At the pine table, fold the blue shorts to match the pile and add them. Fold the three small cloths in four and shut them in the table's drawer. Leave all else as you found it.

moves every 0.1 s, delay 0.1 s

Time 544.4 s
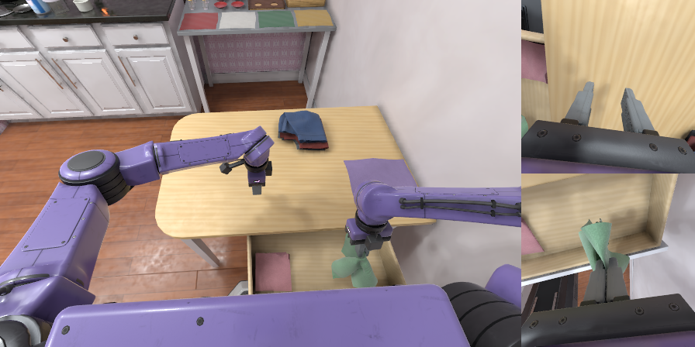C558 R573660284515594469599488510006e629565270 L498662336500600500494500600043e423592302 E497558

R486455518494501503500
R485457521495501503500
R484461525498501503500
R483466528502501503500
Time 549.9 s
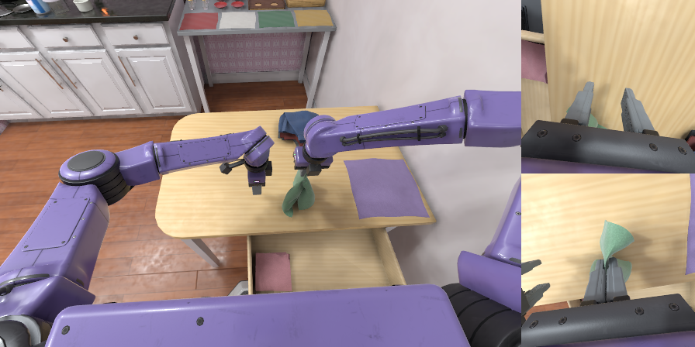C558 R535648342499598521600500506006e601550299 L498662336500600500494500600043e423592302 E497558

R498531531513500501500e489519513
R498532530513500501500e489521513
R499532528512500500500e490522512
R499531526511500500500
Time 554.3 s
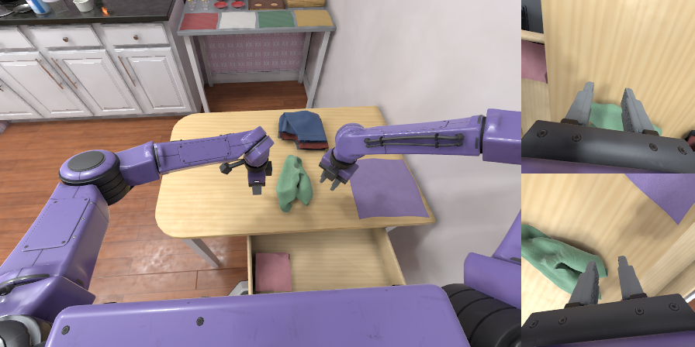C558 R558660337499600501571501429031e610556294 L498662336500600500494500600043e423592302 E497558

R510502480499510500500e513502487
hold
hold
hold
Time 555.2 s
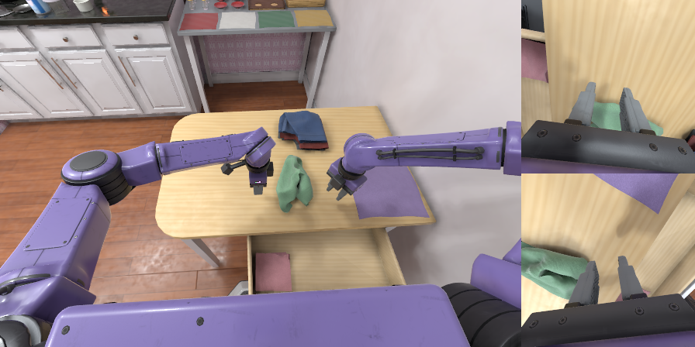C558 R562660330499600500562500422031e616556288 L500662336500600500494500600038e425592302 E497558

L544511482
L542512483
L535514486
L529516488500500500497
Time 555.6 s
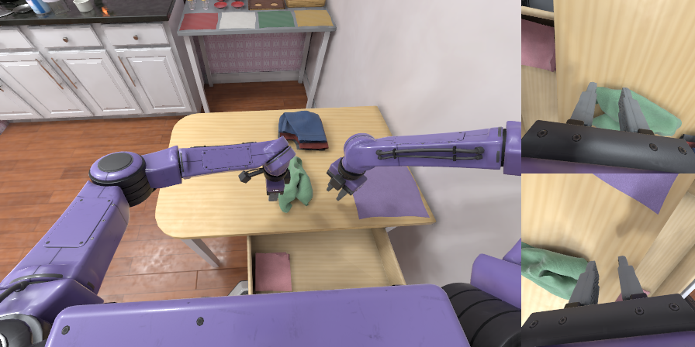C558 R562661330499600500562500422031e615556288 L513665330499600500494500600035e435595303 E497558

L522517492
L516519494
L512522496
L509524498
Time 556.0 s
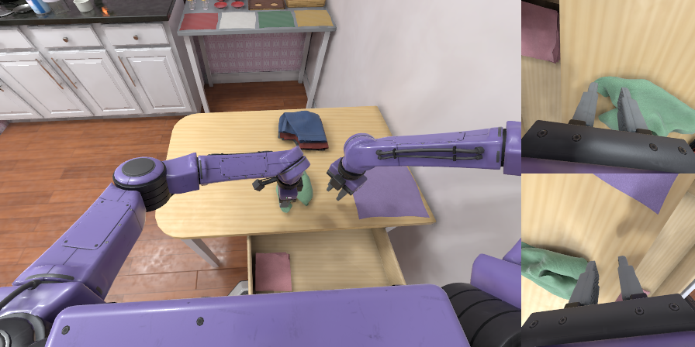C558 R562660330499600500562500422031e616556288 L521671327499600500494500600032e443598302 E497558

L506522498
L503519499
L501517499
L500516500
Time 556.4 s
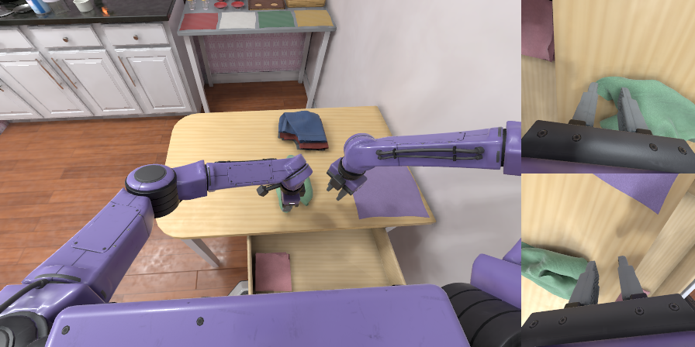C558 R562660330499600500562500422031e616556288 L523678327499600500494500600032e447602301 E497558

L500514500
L500511500501500499497
L500506500501500500508
L500503500
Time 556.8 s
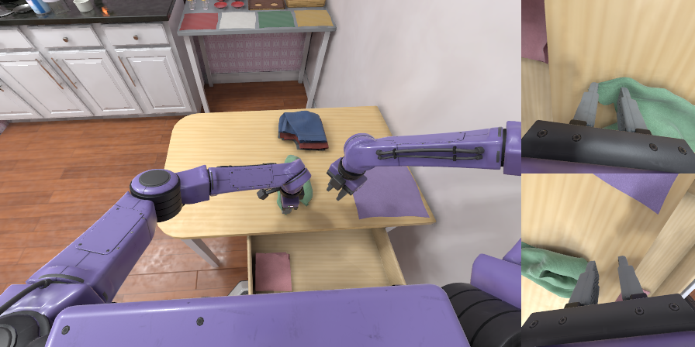C558 R562660330499600500562500422031e616556288 L523682327500600500494500600029e448605300 E497558

L499502500500500500500
hold
hold
hold
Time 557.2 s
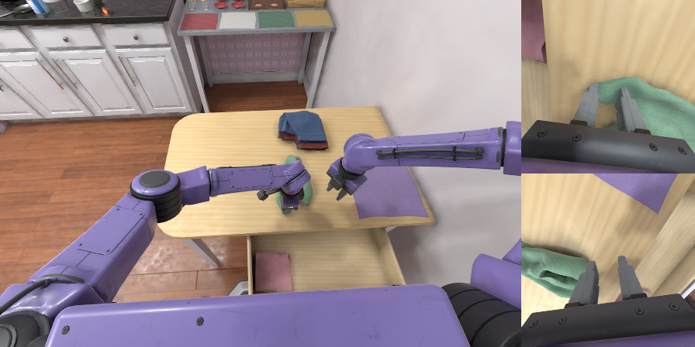C558 R562660330499600500562501422031e616556288 L524683327500600501494499600030e447605300 E497558

hold
hold
L499502500499500500494
L499502501
hold
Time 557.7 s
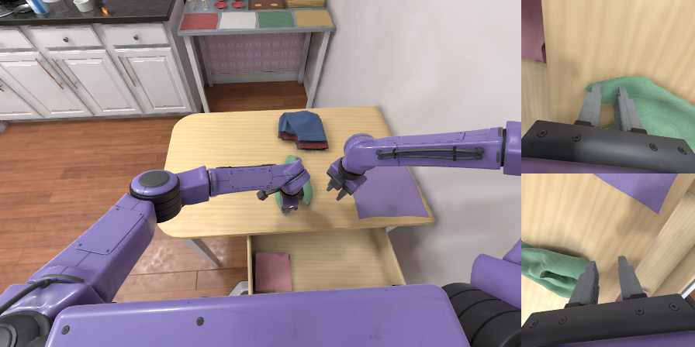C558 R562660330499600500562500422031e616556288 L524683327500600501494499600024e447605300 E497558

L499502500500500501500
hold
L499502500500500501494
hold
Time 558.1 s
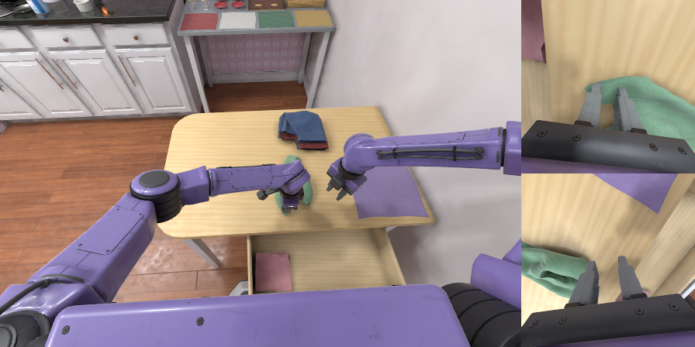C558 R562660330499600500562500422031e616556288 L523683327500600501494499600018e447605300 E497558

L500502501499500500494
hold
hold
hold
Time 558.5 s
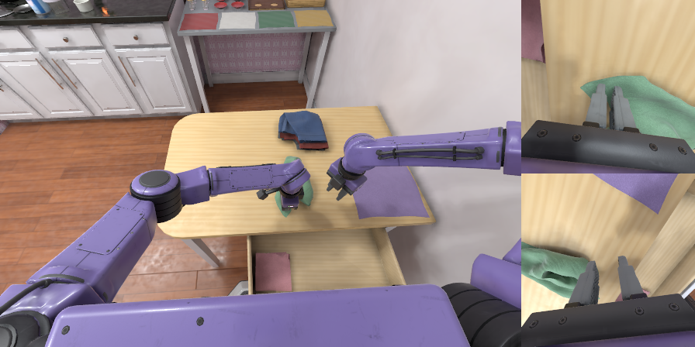C558 R562660330499600500562500422031e616556289 L524683327500600500494500600012e448605300 E497558

hold
L499502501500500501496
hold
hold
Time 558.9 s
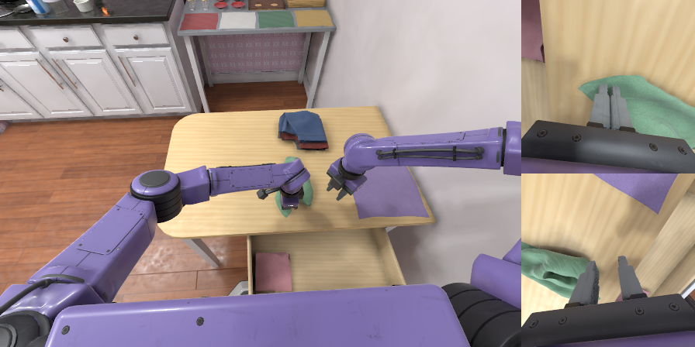C558 R562660330499600500562500422031e616556288 L524683327500600500494500600005e448605300 E497558

hold
L499502501500500500495
hold
hold
hold
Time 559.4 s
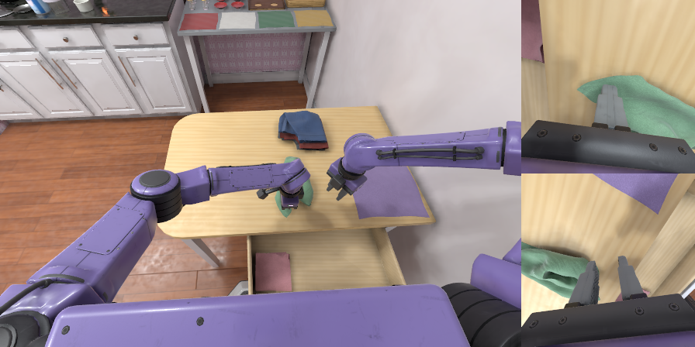C558 R562660330499600500562500422031e616556288 L523683328500600501494499600000e448605300 E497558

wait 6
R499501500500502500500 L496502500
R499501500500505499500 L491502500
R498502500500509499500 L484502500
R497503500500513500503 L478502499
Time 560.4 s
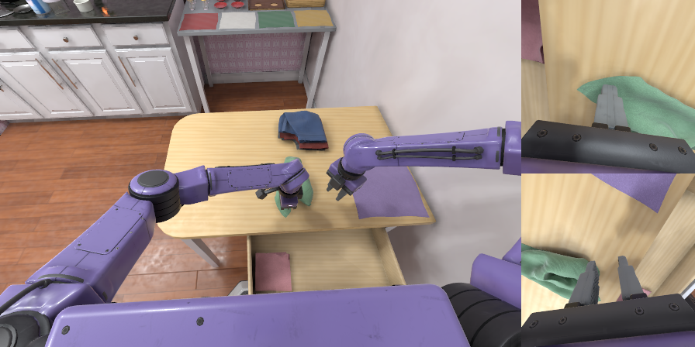C558 R562661330500600500560500420031e615556289 L522683328500600501494499600000e447605300 E497558

R495503499500515500500 L475501498
R495503499500516500500 L473501498
R496503499500516500500 L473501498
R496503499500516500500 L473501498
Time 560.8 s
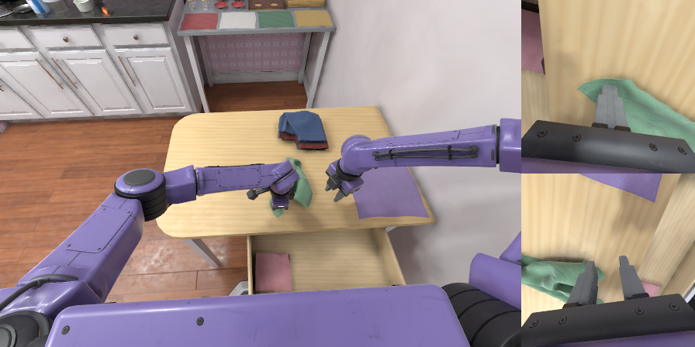C558 R560662330500600500546500411034e614555290 L515683327501600501494499600000e440605300 E497558

R496503499500516500500 L473501498
R496503499500515500500 L474501498
R496502499500513500503e497500503 L477501498
R497502499500510500500 L482501498
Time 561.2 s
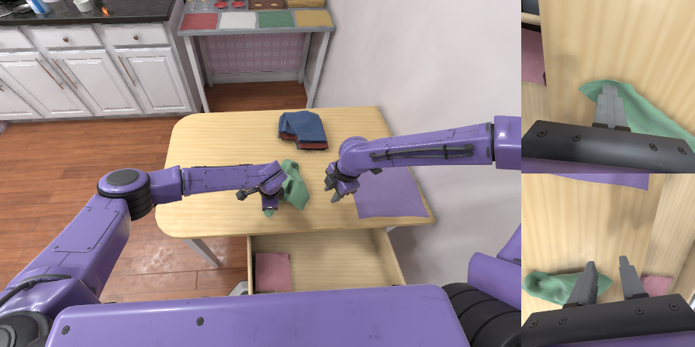C558 R559663329500600500530500405035e612554291 L507683327500600501494499600000e432604300 E497558

R498501500500506500500 L488501499
R500501500500503500500
hold
R500500500
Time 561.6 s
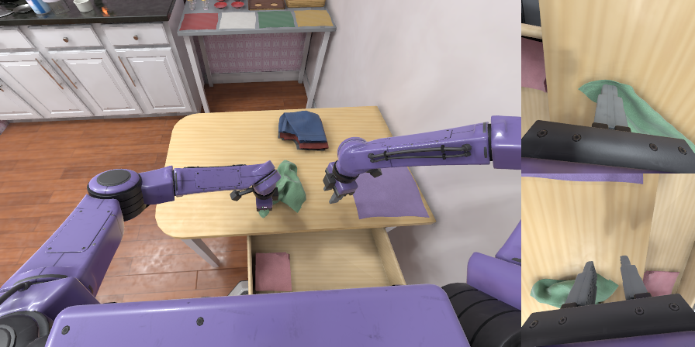C558 R559663329500600500524500403037e611554292 L504683326500600501494499600000e428604299 E497558

hold
hold
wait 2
R491502500501502500497 L500500499
R482504500501504500500 L500499499
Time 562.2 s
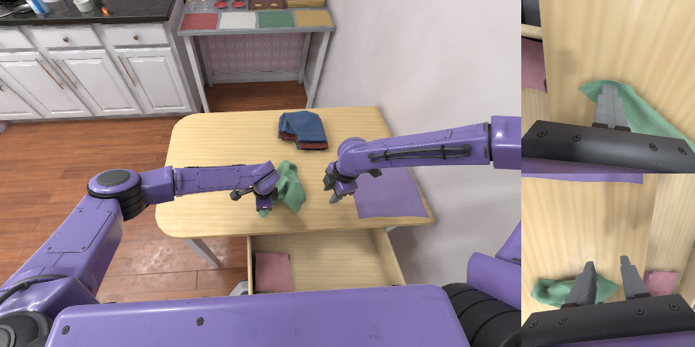C558 R559663329500600500523500403037e611554292 L503683326500600501494499600000e428604299 E497558

R469507499502507500500 L499497500
R461510499503510500500e469500524 L499495500
R458513499504512500500e466502525 L499494500
R459515499504512501497 L500494500500500500511
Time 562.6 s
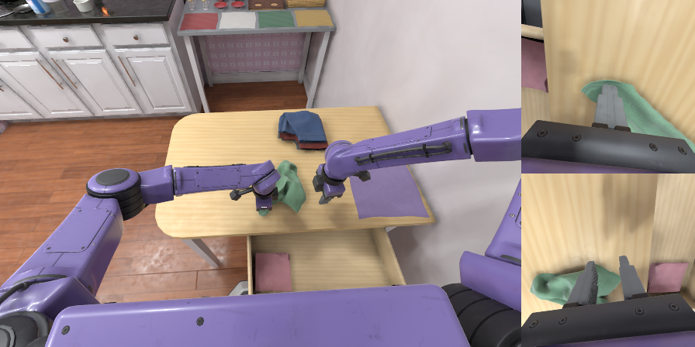C558 R549665329500600503516503401034e605553297 L503682326500600500494500600000e427603299 E497558

R464517499 L500495499501500500500
R468519499502505501500 L500496497502500500513
R473522499 L500497494503500500500
R476524498 L500497491504500500506
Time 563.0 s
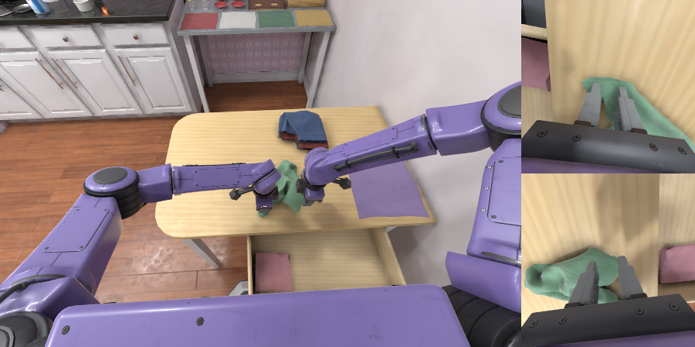C558 R538671328500600505507505400031e594555304 L503680326500600502494498600024e427602300 E497558

R481522499 L499498491
R486519499e486516509 L500499491
R493517500 L500503494501500501500
R497516500 L500508496
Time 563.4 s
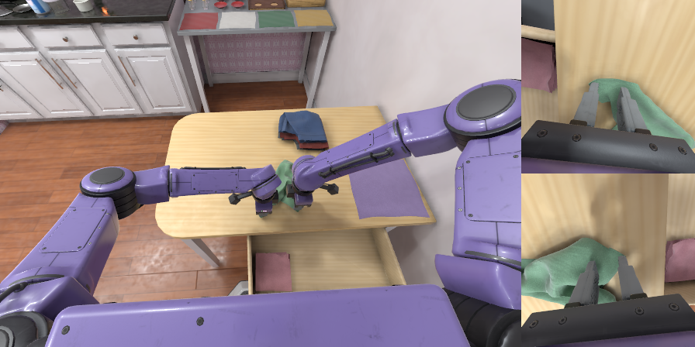C558 R532678328500600506506506400031e586559309 L503679323500600505494495600030e425602299 E497558

R500514500 L500510499
R500511500 L500510500
R500507500500500500497
hold
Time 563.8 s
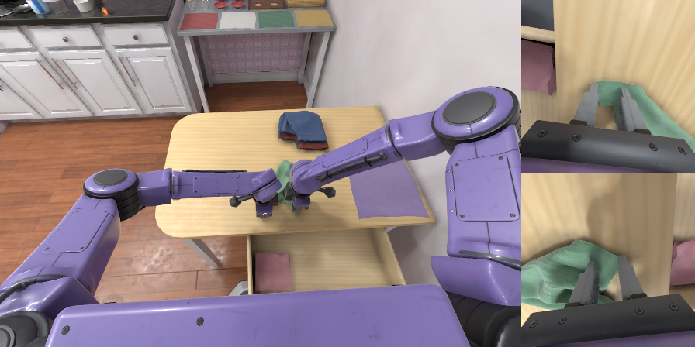C558 R531682328499600506506506400031e585563310 L503682322499600505494495600030e426603299 E497558

hold
hold
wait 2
R500501500500500500503
R500501500500500500503
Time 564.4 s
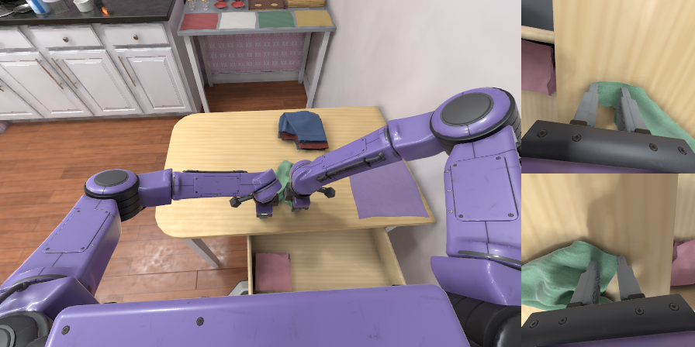C558 R532682328500600506506506400028e584564310 L503683322499600505494495600030e426604299 E497558

R501501500500500500497
hold
hold
R500501501500500500496 L500501501501500500493
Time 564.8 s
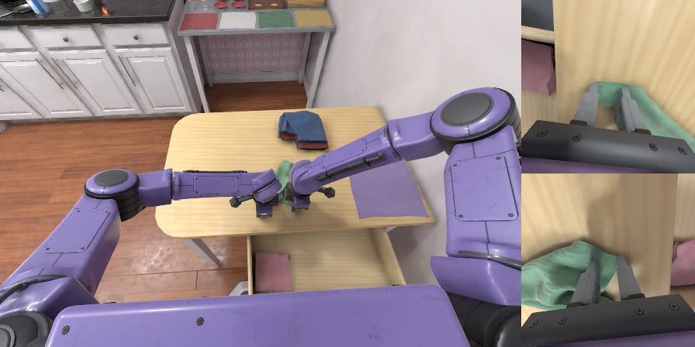C558 R532682328500600505506506400028e584564310 L503683322499600505494495600030e426604299 E497558

R500501503500500500490 L500501503501500500490
R500501504 L500501504500500500495
R500500505500500500493 L500501505500500500490
R500500505 L500501505
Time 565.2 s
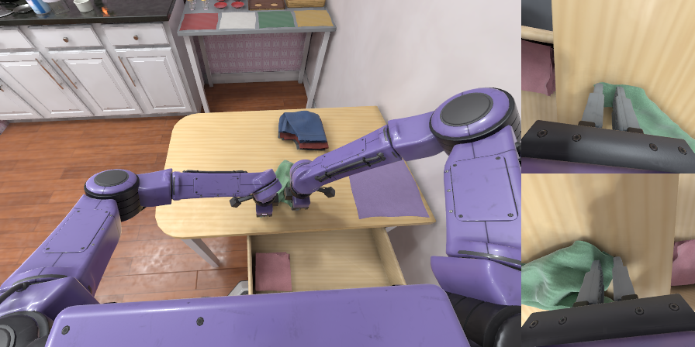C558 R531682329500600505506505400018e584564310 L503683323499600506494494600018e426604299 E497558

R500500505500500500497 L500501505500500500497
R500501505 L499501505
R500501504500500500495 L499500505500500500495
R500501504 L500500504
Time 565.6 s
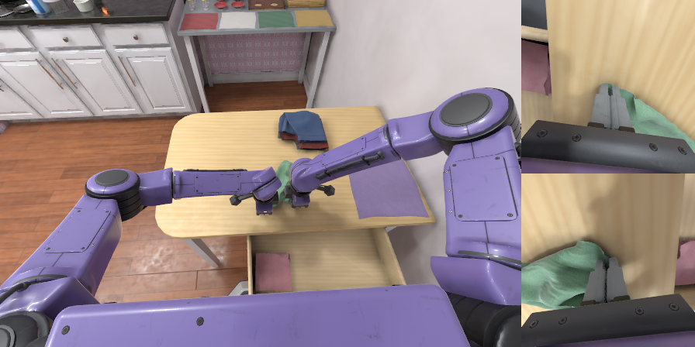C558 R531682330500600505506505400007e584564310 L503683324499600505494495600004e427603299 E497558

R500500504 L500501504
L500501503
hold
R500501501
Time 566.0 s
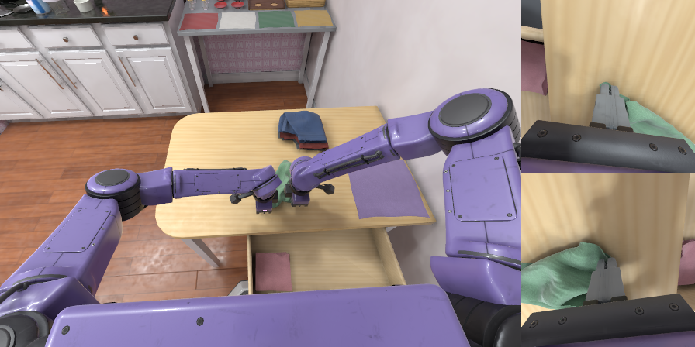C558 R531682331500600505506505400002e584564310 L503683325499600505494495600002e427603299 E497558

hold
hold
R500496501500498501500 L500496501500499499500
R501492501500497502500 L499491501500497498500
R502484501500494503500 L499483502501495497500
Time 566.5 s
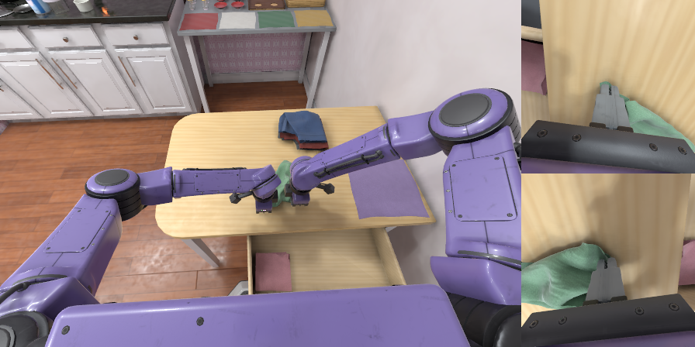C558 R531682331499600505507505400002e584564310 L503682326500600505494495600002e427603299 E497558

R503477501500493504500e519489491 L498477503501493496500
R504471501499493505500e524488488 L499471504501493495500
R505468503499494505500e529487485 L498468505500495494500
R506466505499497507500 L499466509500497493500
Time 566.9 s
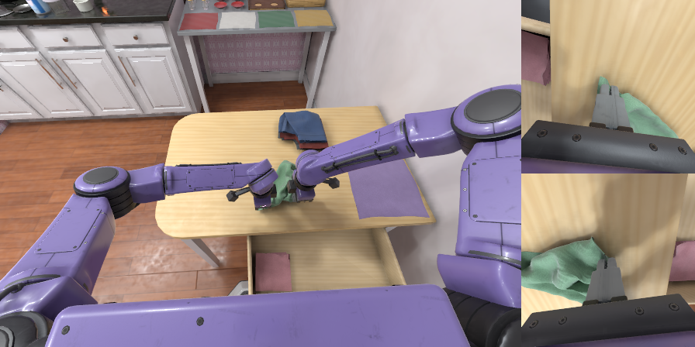C558 R533675332495600505513506401002e589561308 L503675327504600507487494599002e423601299 E497558

R508465509499499508500 L498464512501500493500
R509462514499501508500 L499462516501502492500
R510461518499501508500 L498460519501503492500
R510459520499502509500 L498459521501503491500
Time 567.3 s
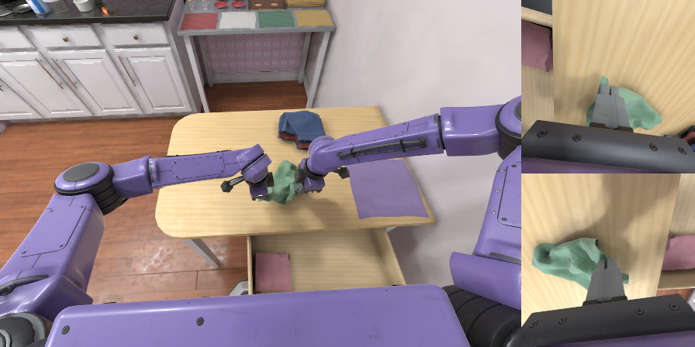C558 R535663335486599504514506401002e599557302 L502664330512599507486494599002e418597299 E497558

R510459522499502509500e526498480 L498459524501503491500
R509459523499502509500e523500482 L498459524501503492500
R509460524499501508500e518500485 L498460525501502493500
R509460525500501507500e514498487 L498460526502502494500
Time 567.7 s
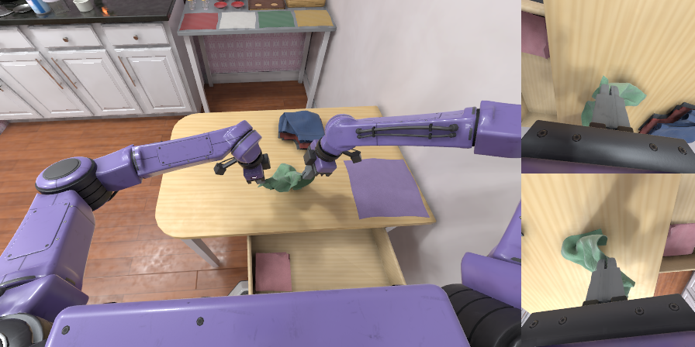C558 R538650342477597503511506401002e608555296 L501651338521597508489494599002e414593299 E497558

R509460526501501506500 L498460527502502494500
R508460527501502505500 L498460529502502494500
R508460528501502505500 L498460530502502495500
R508460530501502505500 L498460532503502495500
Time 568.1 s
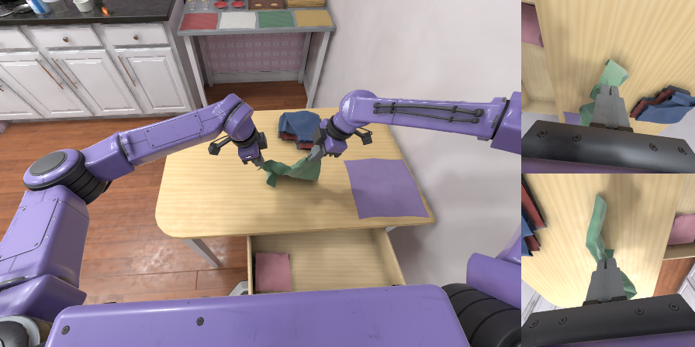C558 R541638350471596504510507401002e611554292 L501638346528596509491493599002e413588300 E497558

R508460531502501505500 L499460533503503495500
R508461533502501505500 L499460535503503495500
R507461533502501505500 L499461535502502495500
R505466529501501505500 L499466532502502496500
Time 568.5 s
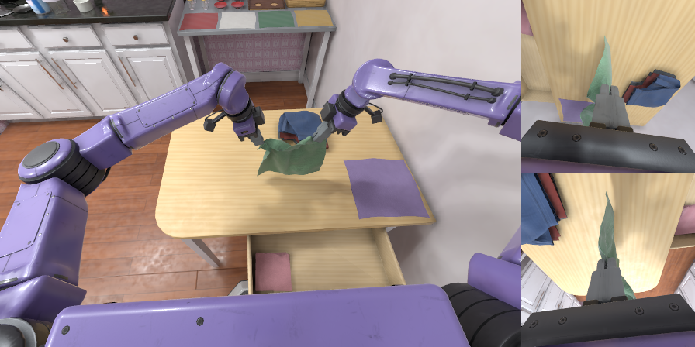C558 R543625360466594506508509401002e611552291 L500625357533594511493491599002e414583301 E497558

R503473524501501504500 L499473526502501496500
R502483515 L500484516
L500491508
hold
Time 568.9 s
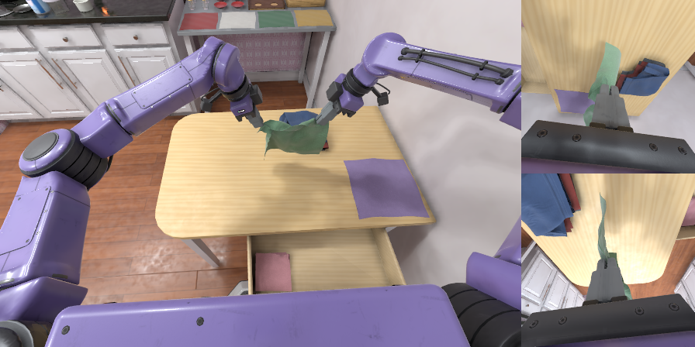C558 R545617367462592507506510401002e609551293 L500617365537592512494489599002e418579303 E497558

hold
hold
hold
hold
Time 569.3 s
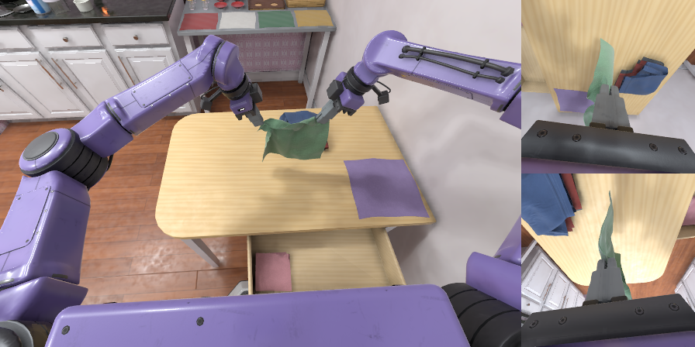C558 R545616368462592508506511401002e609551293 L500616365537592512494489599002e418579303 E497558

hold
R500501499e502504500
hold
hold
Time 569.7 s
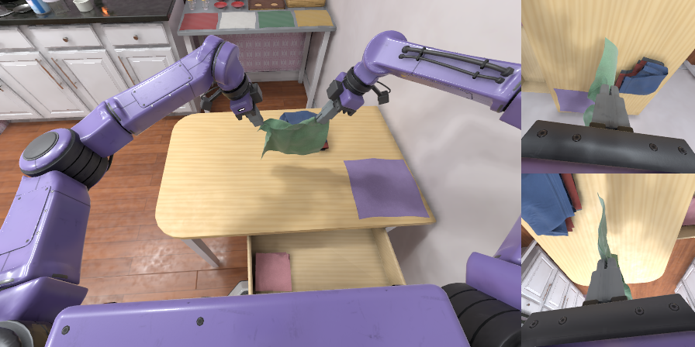C558 R545617368462592508506511401002e609551293 L500617365537592512494489599002e418579303 E497558

R500500500
hold
hold
hold
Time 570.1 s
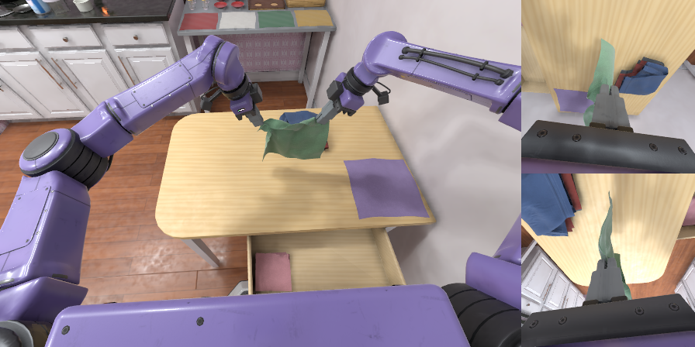C558 R545617368462592508506511401002e609552293 L500617365537592512494489599002e418579303 E497558

hold
hold
hold
hold
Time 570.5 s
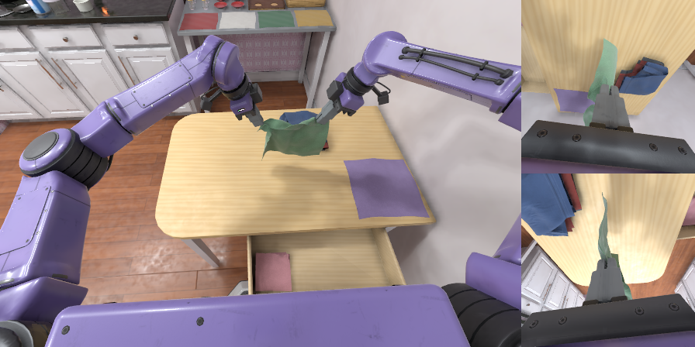C558 R545617368462592508506511401002e609552293 L500617365537592512494489599002e418579303 E497558

hold
hold
hold
hold
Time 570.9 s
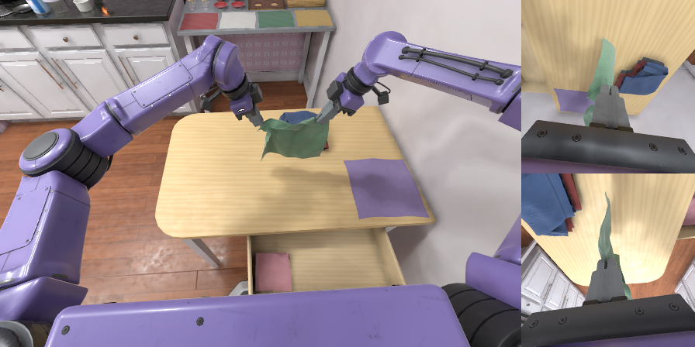C558 R545617368462592508506511401002e609552293 L500617365537592512494489599002e418579303 E497558

hold
hold
hold
hold
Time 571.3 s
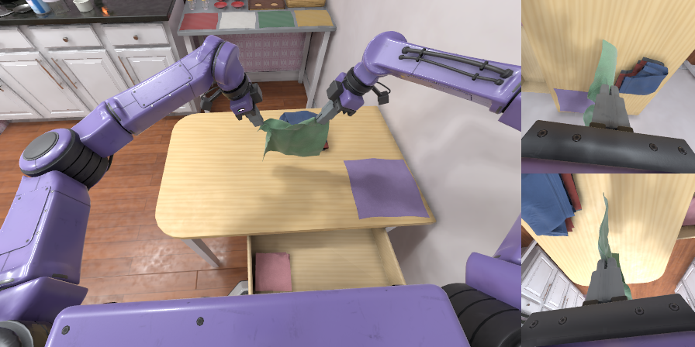C558 R545617368462592508506511401002e609552293 L500617365537592512494489599002e418579303 E497558

hold
hold
hold
hold
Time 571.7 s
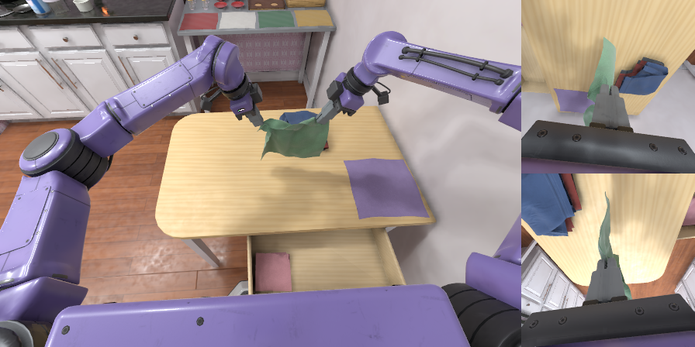C558 R545617368462592508506511401002e609552293 L500617365537592512494489599002e418579303 E497558

hold
hold
hold
hold
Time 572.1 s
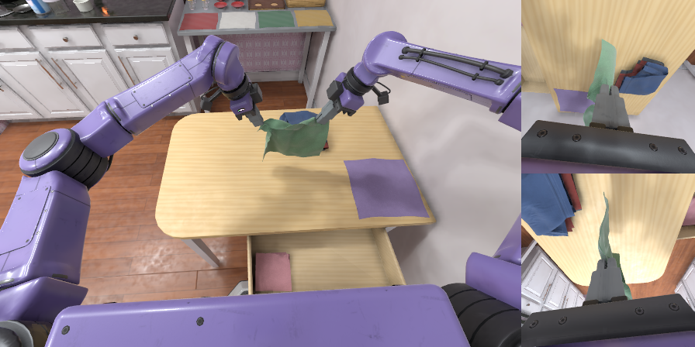C558 R545617368462592508506511401002e609552293 L500617365537592512494489599002e418579303 E497558

hold
hold
hold
hold
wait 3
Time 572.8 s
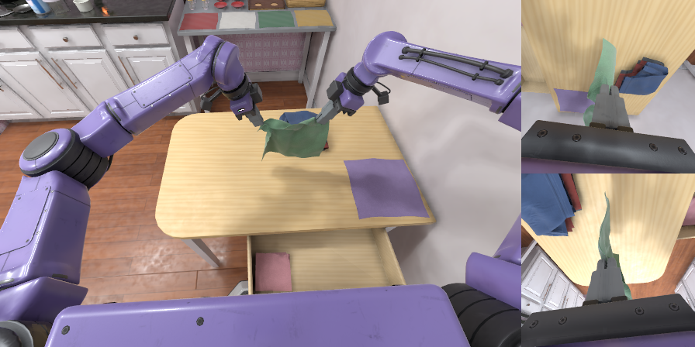C558 R545617368462592508506511401002e609552293 L500617365537592512494489599002e418579303 E497558

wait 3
R499500490 L498500490
R498500478 L496500478
R497500461 L493500461
R495499448 L491499448
R495499440 L490499440
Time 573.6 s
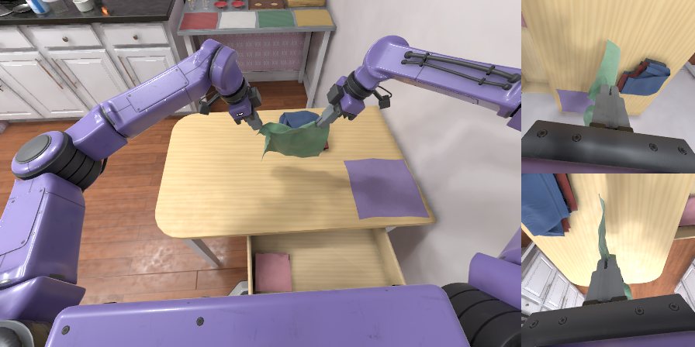C558 R544617362462592508506511401002e612551289 L499617360537592513494489599002e414579301 E497558

R495499438e528505466 L491500438
R495500439 L491501439
R495501440 L492501440
R495503438500499500500 L492502437500501500500
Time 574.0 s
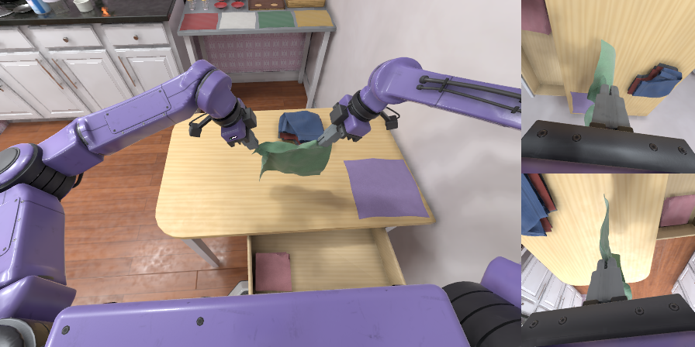C558 R543617344462592508506511401002e621552279 L496617342537592513494488599002e403581296 E497558

R495504436501500500500 L492504435
R495507436 L492507435501500501500
R496508440502500500500 L493508440501500501500
R497511453 L494510453
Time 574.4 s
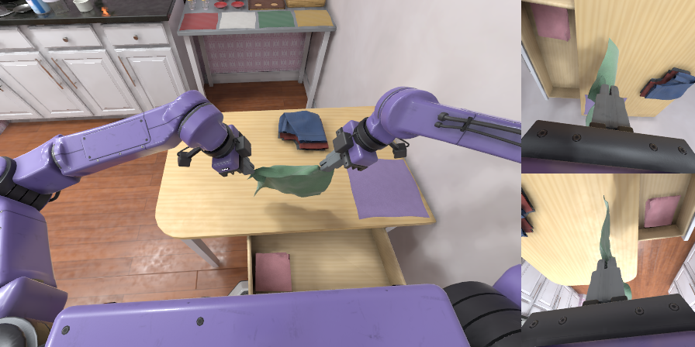C558 R542618324462592509506513401002e629557268 L494618322537592514494487599002e395583290 E497558

R498512469 L496512469
R499516487 L497516487
R499518501498500500500 L498519501499500500500
R500522511 L498522511498500500500
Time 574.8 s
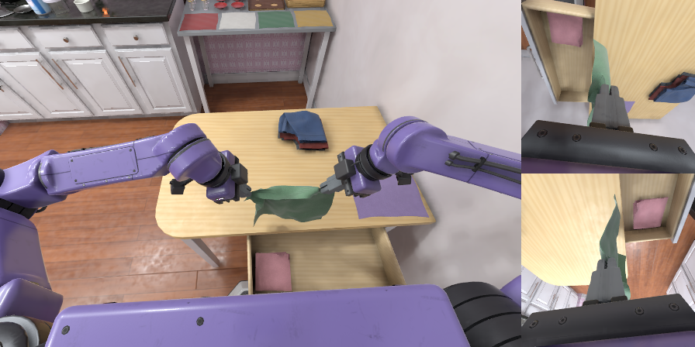C558 R541622312462592511506514401002e632564261 L493621310536592515494487599002e391584287 E497558

R500524518498500500500 L498524517
R500525521498500500500e491491522 L498524521498500499500
R500524524498500499500e488491526 L498524524498500500500
R499524528497500499500 L498524528497500500500
